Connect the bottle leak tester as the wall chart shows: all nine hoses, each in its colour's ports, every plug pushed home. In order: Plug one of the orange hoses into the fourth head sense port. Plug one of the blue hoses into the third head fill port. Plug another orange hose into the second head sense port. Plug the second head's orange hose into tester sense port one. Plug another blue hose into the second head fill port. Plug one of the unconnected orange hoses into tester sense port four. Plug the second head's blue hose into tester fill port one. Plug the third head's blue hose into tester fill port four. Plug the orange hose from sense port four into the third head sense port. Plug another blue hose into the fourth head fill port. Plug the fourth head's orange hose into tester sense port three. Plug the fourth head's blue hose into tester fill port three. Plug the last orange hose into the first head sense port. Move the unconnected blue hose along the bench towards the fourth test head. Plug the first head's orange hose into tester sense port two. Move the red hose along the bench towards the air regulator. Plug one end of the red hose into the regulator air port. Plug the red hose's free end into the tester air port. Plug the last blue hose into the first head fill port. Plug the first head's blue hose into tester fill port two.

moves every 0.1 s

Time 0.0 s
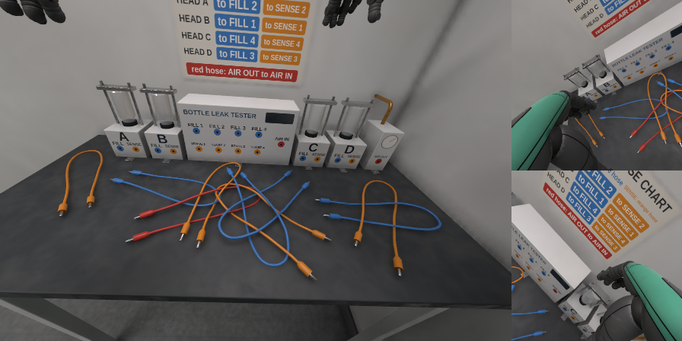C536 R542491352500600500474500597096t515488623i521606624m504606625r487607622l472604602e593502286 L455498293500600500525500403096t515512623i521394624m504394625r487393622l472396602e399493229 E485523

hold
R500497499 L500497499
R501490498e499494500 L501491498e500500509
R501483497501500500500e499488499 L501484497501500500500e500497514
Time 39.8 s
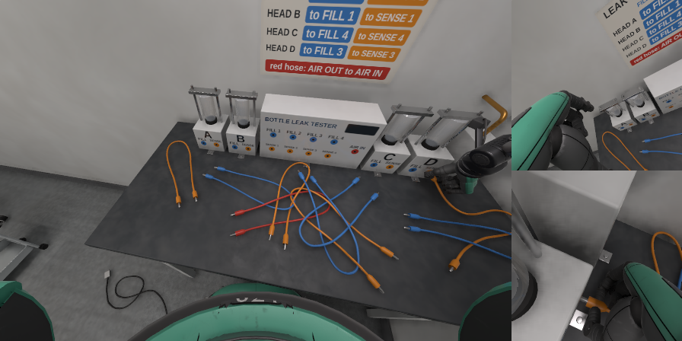C550 R648622334475589538593534483001t520535606i519557607m507545563r490544556l478542551e615508268 L474498326500600500499500400072t515512623i515394624m506456574r490460566l478461560e410503285 E500547

R500499506i505479485
R500500508t504522487
R501500508i505480486e498502504
R501499509
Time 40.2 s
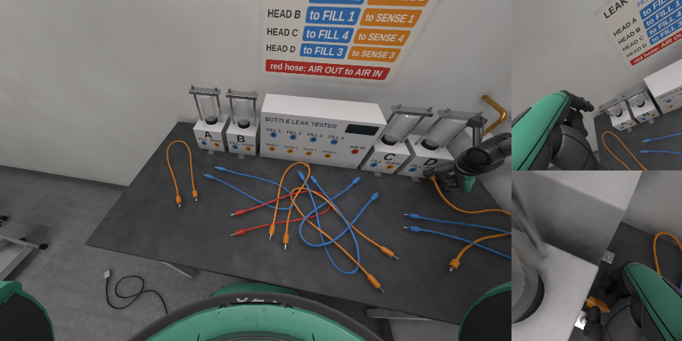C550 R648622336475589537593534483000t520535605i518557607m507545563r490544556l478542551e615509269 L474497326500600500499500400072t515512623i515394624m506456574r490460566l478461560e410503285 E500547

R500499509
R500499509
R500499510
R500500510
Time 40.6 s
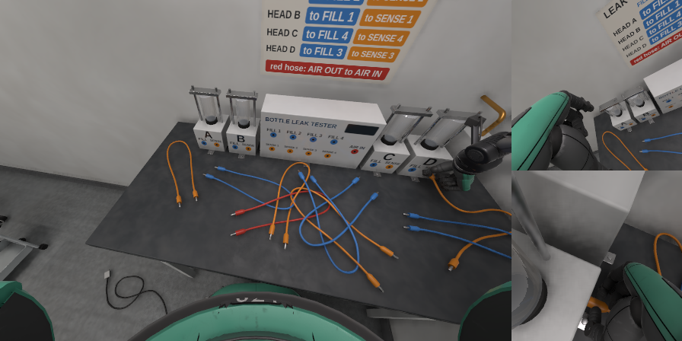C550 R648622337475589537593533482000t519536605i518557607m507545563r490544556l478542551e615510270 L474497326500600500499500400072t515512623i515394624m506456574r490460566l478461560e410503285 E500547

hold
R500498506
R500498504
R500498501
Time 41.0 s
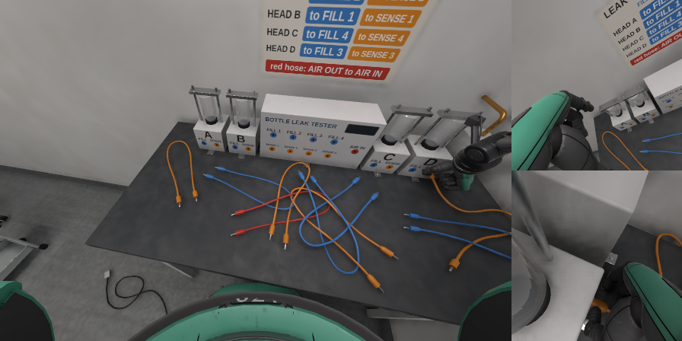C550 R648622337475589538593534483000t519536605i518557607m507545563r490544556l478542551e615510270 L474498326500600500499500400072t515512623i515394624m506456574r490460566l478461560e410503285 E500547

R500498498
R499499496
R499499496
hold
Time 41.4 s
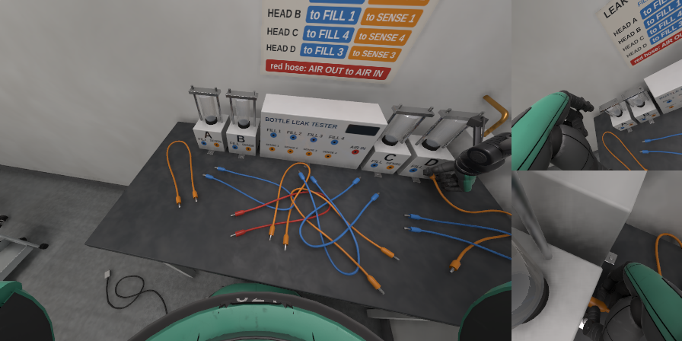C550 R648622336475589538593534483000t521536605i518557608m507545563r490544556l478542551e614509268 L474498326500600499499499400072t515512623i515394624m506456574r490460566l478461560e410503284 E500547

hold
R500499499t502513493i503486492
Rt500502499i500497499
R501499499t500499500i500501500
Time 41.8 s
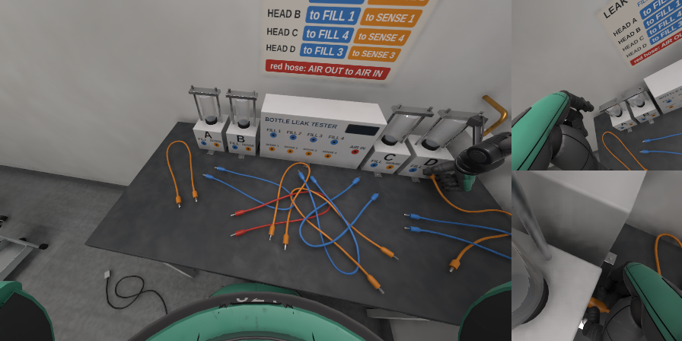C550 R648622336475589538593534483002t521534606i518558609m507545563r490544556l478542551e615509269 L474498326500600500499500400072t515512623i515394624m506456574r490460566l478461560e410503284 E500547

R500499498t500499500
R498493493t500498499i500501499
R495487487500499500500t500498500i500501499
R489484482500494498500t499493500i499508499m500499503r500498502l500499502e497478487
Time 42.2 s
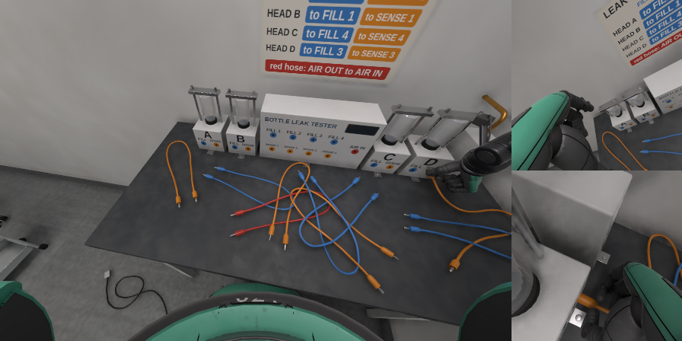C550 R647619333474589537593534483005t521532605i518561608m507545563r490544556l478542551e614505266 L474498326500600499499499400072t515512623i515394624m506456574r490460566l478461560e410503284 E500547

R484484480499487495500t498495501i499508499m500499507r500499504l500499503e500479481
R481485480498480492500t497497501i499505500m500499507r500499504l501498506e504481473
R478486482499474490500m500500506r500497505l501499504e505484471
R475486484500469489500m500500504r500497504l500500502e504486471
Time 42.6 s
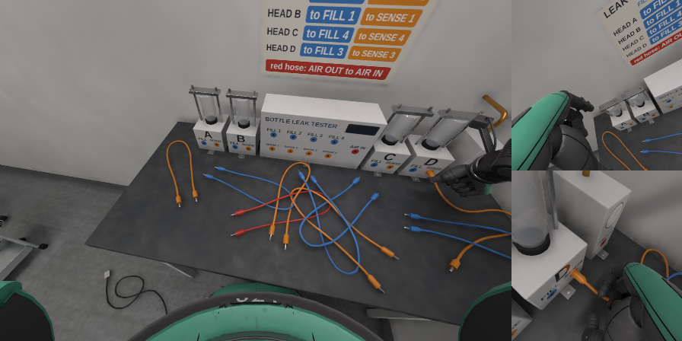C550 R638612324476593528597521515013t518527607i517568608m507543572r490540562l478540556e615497256 L474498326500600499499499400072t515512623i515394624m506456574r490460566l478461560e410503285 E500547

R473485486501467488500m500500503r500498503l500500502e505489469
R472484489503466488500r500500502
R471484491504466488500r500500502
R471485493506466489500l500500501
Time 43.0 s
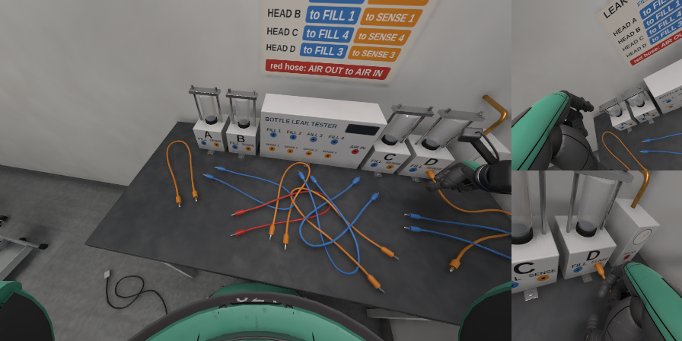C550 R626605320481596521579503561013t518527607i517567608m507543574r490539565l478540558e618494242 L474497326500600499499499400072t515512623i515394624m506456574r490460566l478461560e410503285 E500547

R471485495507467490500r500501501
R470485497507469492500r500501501l501500501
R471486498508472493500
R473487499508475495500
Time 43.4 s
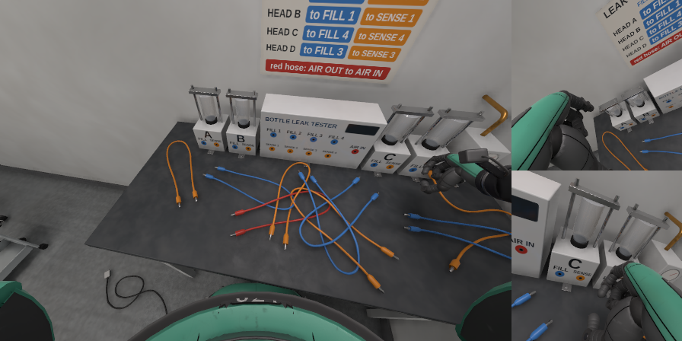C550 R615600319482596523549488586013t518527607i517567608m507543574r490540566l479540559e621497227 L474497326500600499499499400072t515512623i515394624m506456574r490460566l478461560e410503285 E500547

R474488499507479496500
R476491499504485498500
R479493498502492499500e499499496
R487496499501496500500e499498499
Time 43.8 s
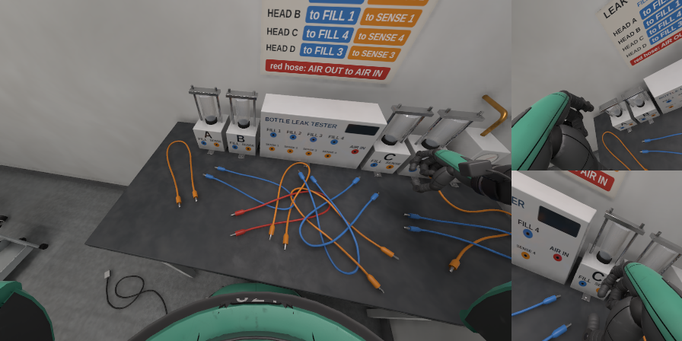C550 R604595318481595526526479594013t518527607i517567608m507543574r490540566l479540559e622499221 L474498326500600500499500400072t515512623i515394624m506456574r490460566l478461560e410503285 E500547

R495498500e500499500
hold
hold
hold
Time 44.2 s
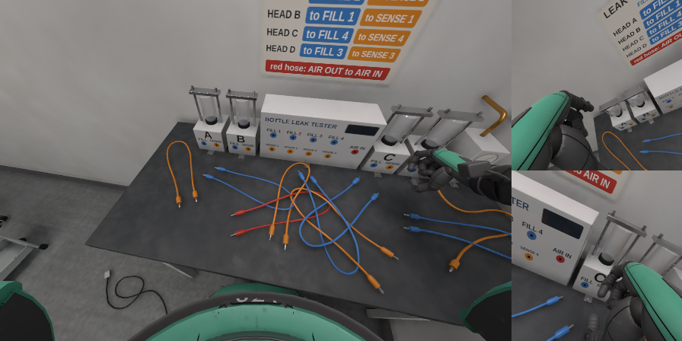C550 R603595319480594526526479594013t518527607i517567608m507543574r490540566l479540559e622499221 L474498326500600500499500400072t515512623i515394624m506456574r490460566l478461560e410503285 E500547

hold
R500500500
R501500500
hold
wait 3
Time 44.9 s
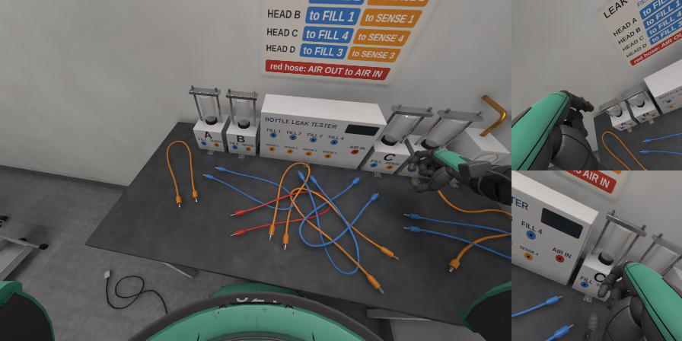C550 R603595319480594526526479594013t518527607i517567608m507543574r490540566l479540559e622500221 L474498326500600500499500400072t515512623i515394624m506456574r490460566l478461560e410503285 E500547

Re503508494
Re505514489
Re505515489
Re504514491
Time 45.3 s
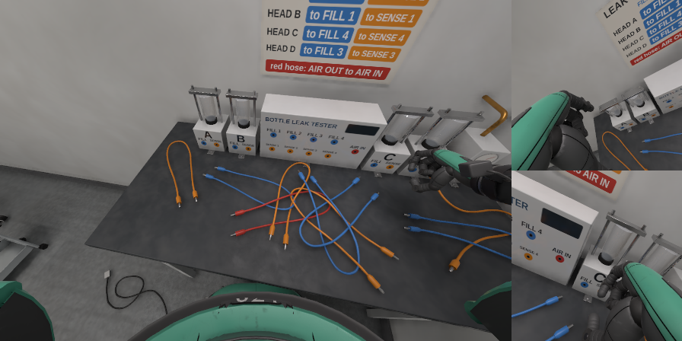C550 R603595319480594526526480594013t518527607i517567608m507543574r490540566l479540559e624504217 L474498326500600500499500400072t515512623i515394624m506456574r490460566l478461560e410503285 E500547

Re504515490
Re504516489
R500499500501501500500e504517489
Re503517490
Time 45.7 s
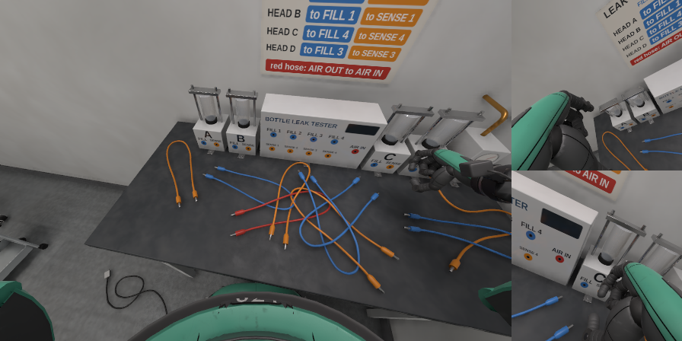C550 R603595318480594526526479594013t518527607i517567608m507543574r490540566l479540559e626510213 L474497326500600500499500400072t515512623i515394624m506456574r490460566l478461560e410503284 E500547

R500500500e503519490
Re503520490
Re502521490
Re502522489
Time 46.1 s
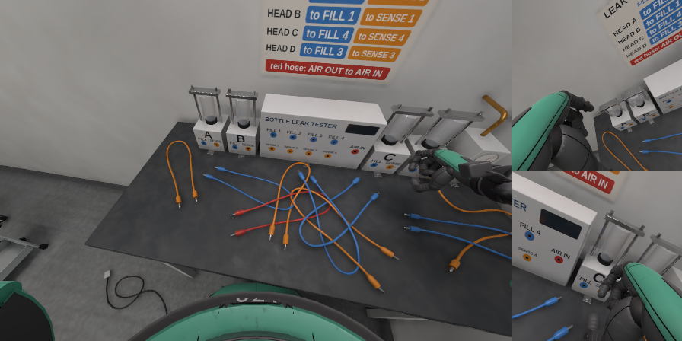C550 R603595319480594526526479594013t518527607i517567608m507543574r490540566l479540559e627519208 L474497326500600500499500400072t515512623i515394624m506456574r490460566l478461560e410503284 E500547

R500500500e501523490
Re500524491
Re499526492
Re498526492
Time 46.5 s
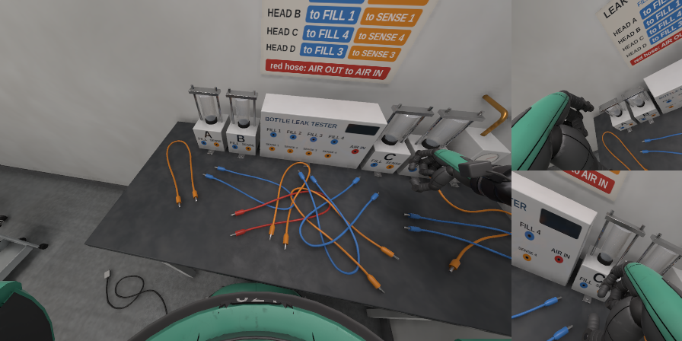C550 R603595319480594526526479594013t518527607i517567608m507543574r490540566l479540559e627529204 L474497326500600500499500400072t515512623i515394624m506456574r490460566l478461560e410503285 E500547

Re498525491
Re498519494
hold
hold
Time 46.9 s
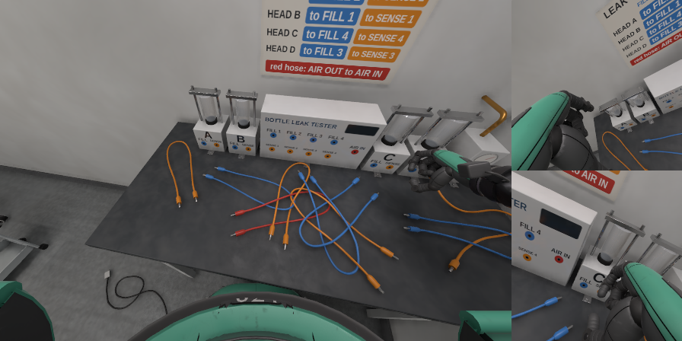C550 R603595319480595526526479594013t518527607i517567608m507543574r490540566l479540559e626537202 L474498326500600500499500400072t515512623i515394624m506456574r490460566l478461560e410503285 E500547

hold
hold
R487495504499503501500
R475490509498506501500
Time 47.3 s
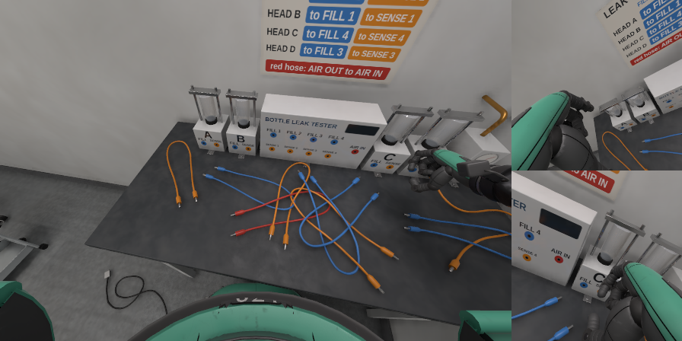C550 R602595319480595526528480594013t518527607i517567608m507543574r490540566l479540559e626537203 L474498326500600500499500400072t515512623i515394624m506456574r490460566l478461560e410503285 E500547

R469487519498509501500
R466486527497512501500
R459486528496514502500
R451486525496515502500
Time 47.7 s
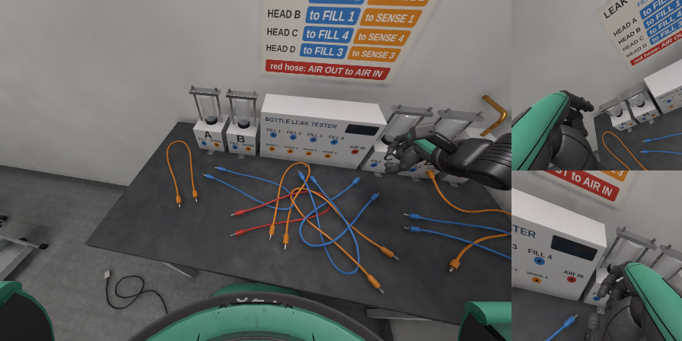C550 R587589329483595525543485589013t518527607i517567608m507543574r490540566l479540559e631538223 L474498326500600500499500400072t515512623i515394624m506456574r490460566l478461560e410503285 E500547

R446487517495516502500
R443487509496517503500
R443487499496517503500e480481574
R445488494496517503500
